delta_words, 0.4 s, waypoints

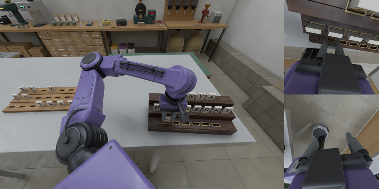R 636 169 -180, 0 100 0, 58 0 -82, 94. L 115 411 257, 0 100 0, 100 0 -5, 29. Base. Head 45 46. Camera 1555, 0 72 69, 100 0 0

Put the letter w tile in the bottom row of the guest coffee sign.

R left 1 away 1 tipaway 0 L down 10 tipaway 0 close 15 B500500499 E499500
